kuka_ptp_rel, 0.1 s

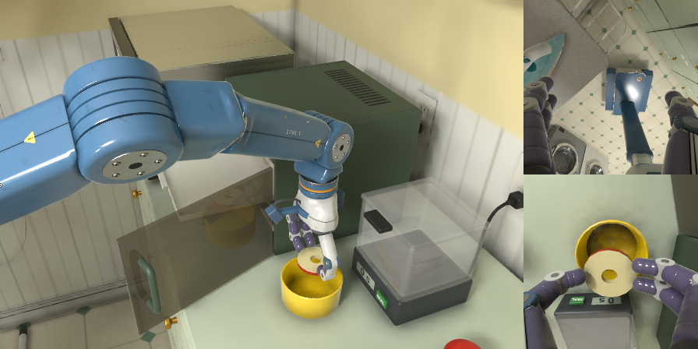R joints 138 53 68 -41 -63 -65, 513 -598 92, -1 0 -100, 71 71 0, 49, tips 0 -35 133, 12 30 131, -12 31 131. L joints 161 0 86 0 -73 90, 546 225 326, 0 0 -100, 0 -100 0, 126, tips 0 75 145, 12 -74 147, -12 -74 147. Torso joints 752. Camera -63 -770 657, 76 35 -55, 41 -91 -1

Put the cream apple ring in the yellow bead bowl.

R: PTP_REL {A1 -1.41, A2 -0.28, A3 -0.27, A4 0.85, A5 1.06, A6 -0.37}
R: GRIP(33.6)
L: PTP_REL {A1 -0.04, A2 -0.01, A3 -0.05, A4 0.01, A5 -0.02, A6 0.00}
